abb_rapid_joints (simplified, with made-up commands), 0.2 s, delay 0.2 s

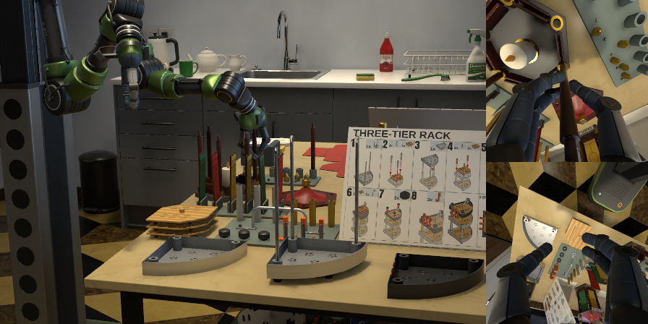R joints 22 3 137 -25 -104 -155, 402 -400 361, 0 0 -100, -49 87 0, 45, tips 0 -31 145, 12 31 147, -12 31 147. L joints -20 9 83 -42 -77 -107, 556 138 118, 5 5 -100, 65 76 8, 2, tips 0 10 145, 12 -11 146, -12 -6 145. Torso joints 780. Base. Camera 1208 -2120 639, -29 93 -22, 96 29 -2
T_ROB_R: MoveAbsJ [22.2,2.6,136.8,-24.5,-104.4,-155.2], v10, fine, tool0;
T_ROB_R: g_MoveTo 44.8;
T_ROB_R: Set_thumb [0.0,-31.4,145.2];
T_ROB_R: Set_index [11.5,30.5,146.7];
T_ROB_R: Set_middle [-11.5,30.5,146.7];
T_ROB_L: MoveAbsJ [-19.6,9.3,83.4,-42.0,-77.1,-106.9], v10, fine, tool0;
T_ROB_L: g_MoveTo 1.6;
T_ROB_L: Set_thumb [0.0,10.4,144.6];
T_ROB_L: Set_index [11.5,-11.1,146.4];
T_ROB_L: Set_middle [-11.5,-5.6,145.0];
Set_torso [780.3];
Set_base [0.0,0.0,0.0];

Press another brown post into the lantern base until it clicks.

T_ROB_R: MoveAbsJ [22.1,2.6,136.7,-24.6,-104.4,-155.1], v10, fine, tool0;
T_ROB_R: g_MoveTo 45.1;
T_ROB_R: Set_thumb [0.0,-31.7,145.2];
T_ROB_R: Set_index [11.5,30.2,146.1];
T_ROB_R: Set_middle [-11.5,30.2,146.1];
T_ROB_L: MoveAbsJ [-19.5,9.2,83.9,-41.7,-77.4,-107.3], v10, fine, tool0;
T_ROB_L: g_MoveTo 14.1;
T_ROB_L: Set_thumb [0.0,16.7,144.6];
T_ROB_L: Set_index [11.5,-17.5,145.8];
T_ROB_L: Set_middle [-11.5,-15.1,145.1];
Set_base [-0.1,0.0,0.0];
